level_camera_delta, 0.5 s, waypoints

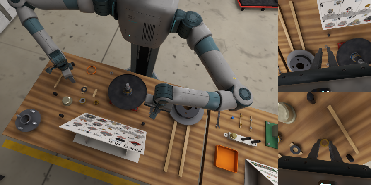R -414 1032 535, 0 100 0, -48 0 88, 34. L 135 841 248, 0 100 0, -96 0 29, 20. Base. Camera 1044, 6 92 39, 100 -6 0

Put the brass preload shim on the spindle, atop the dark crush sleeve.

R533458477500500500466 L500500500 B500500500
